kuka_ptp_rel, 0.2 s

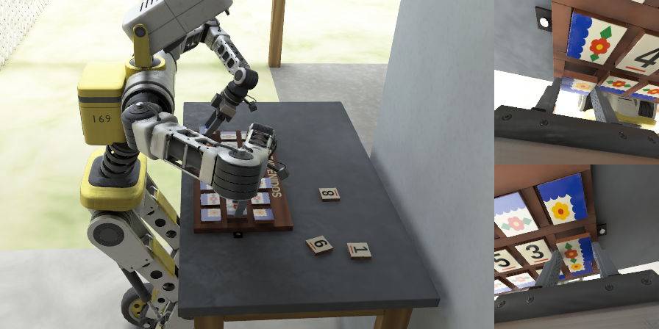R joints 98 53 -111 131 96 -81 76, 271 -191 875, -23 -4 -97, 0 -100 5, 50. L joints 86 63 -105 130 107 -91 65, 208 227 873, -54 1 -84, 0 -100 0, 50. Torso joints 379. Base. Camera 165 -1304 1740, 9 83 -55, 100 -9 4

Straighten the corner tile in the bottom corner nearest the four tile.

R: PTP_REL {A1 -0.73, A2 0.79, A3 0.18, A4 -0.15, A5 0.15, A6 1.43, A7 -1.11}
R: GRIP(40.8)
L: PTP_REL {A1 0.56, A2 -0.41, A3 -1.05, A4 -0.95, A5 1.06, A6 -0.03, A7 -1.03}
L: GRIP(40.8)
